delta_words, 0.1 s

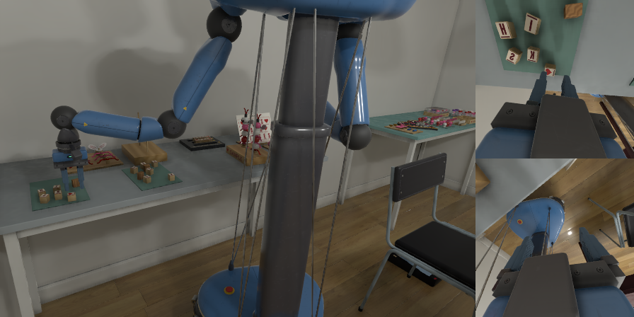R 344 419 1308, 0 100 0, 98 0 22, 94. L -510 454 922, 0 100 1, 87 0 49, 32. Base. Camera 512, 2 34 94, 100 -6 0

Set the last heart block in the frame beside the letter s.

R right 0 L left 5 down 2 near 3 B500500500
